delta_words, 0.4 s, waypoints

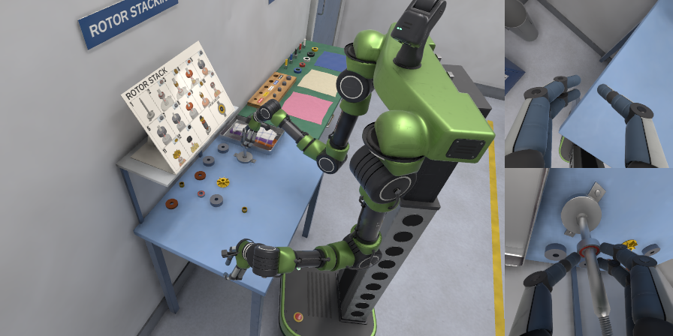R -16 1050 1249, -43 87 -24, 26 -13 -96, 24, tips 0 -21 145, 12 24 147, -12 16 145. L -55 1046 577, -47 88 4, -13 -12 98, 24, tips 0 21 146, 12 -20 147, -12 -20 146. Base. Camera 1153, 2 70 71, 100 -2 0

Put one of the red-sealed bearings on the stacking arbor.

R left 1 down 13 close 15t500505499i500491498m500500500 L right 0t500500500i500500500m500501500 B500500500
